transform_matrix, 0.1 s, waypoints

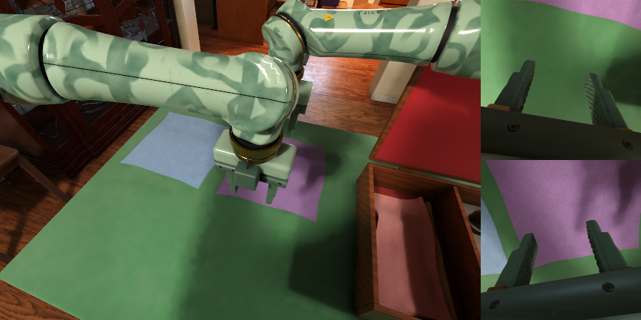R 583 -130 140, 5 -2 -100, -42 -91 0, 56. L 415 -51 142, 5 -1 -100, -42 -91 -1, 56. Base. Head -6 49. Camera 188 -8 488, 66 -6 -75, -10 -100 0
right matrix: 0.906 -0.421 0.051 0.583 -0.421 -0.907 -0.019 -0.130 0.054 -0.004 -0.999 0.140; gripper: 0.056
left matrix: 0.905 -0.423 0.053 0.415 -0.423 -0.906 -0.012 -0.051 0.053 -0.011 -0.999 0.142; gripper: 0.056
base: 0.000 0.000 0.000
head: -0.098 0.850

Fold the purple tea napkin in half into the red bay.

right matrix: 0.902 -0.421 0.100 0.611 -0.419 -0.907 -0.041 -0.152 0.108 -0.005 -0.994 0.130
left matrix: 0.901 -0.422 0.102 0.442 -0.421 -0.906 -0.035 -0.074 0.107 -0.012 -0.994 0.132
base: 0.000 -0.001 0.000
